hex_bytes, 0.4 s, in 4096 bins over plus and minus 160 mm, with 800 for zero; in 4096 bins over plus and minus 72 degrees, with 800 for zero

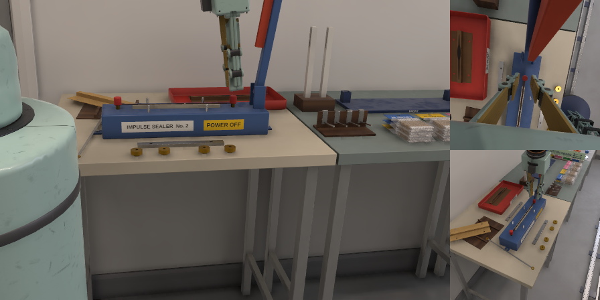R 33 275 1214, 13 99 3, 21 0 -98, 34. Base. Camera 408, 2 36 93, 100 -4 0

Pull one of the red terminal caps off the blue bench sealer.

7CF807949800800800CE8800800800
